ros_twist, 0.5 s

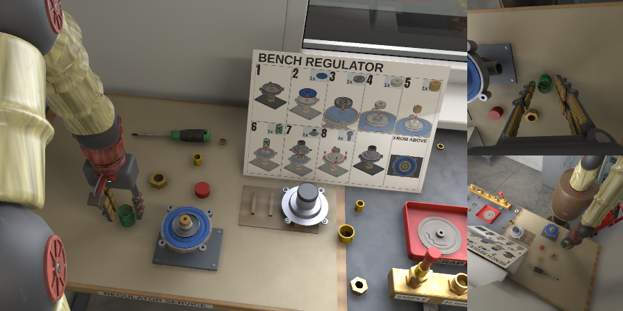R 497 89 48, 1 0 -100, 5 100 0, 46. Camera -37 -179 950, 61 4 -79, 7 -100 1

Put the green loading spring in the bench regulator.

twist: {linear: {x: -0.001, y: 0.000, z: -0.002}, angular: {x: 0.00, y: 0.00, z: 0.00}}
gripper: {position: 0.029}
